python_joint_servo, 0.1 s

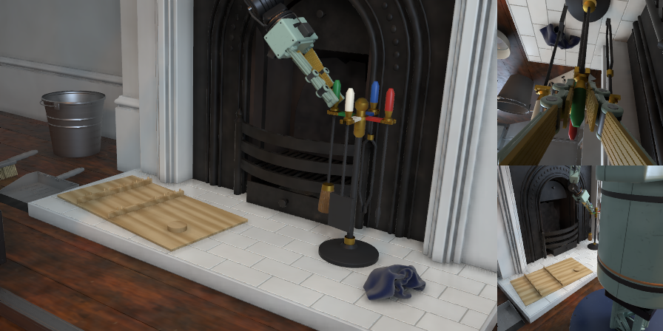R joints 32 81 65 100 -37 -53, 837 -737 493, 0 -69 -72, 100 -1 1, 20. Torso joints 9. Base. Camera -617 -1477 794, 78 54 -30, 58 -82 3
arm.servo_j([0.556, 1.407, 1.133, 1.749, -0.645, -0.918])
arm.gripper.move(0.020)
torso.move(0.009)
base.move(0.000, 0.000, 0.000)

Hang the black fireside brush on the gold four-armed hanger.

arm.servo_j([0.556, 1.405, 1.136, 1.745, -0.645, -0.913])
arm.gripper.move(0.010)
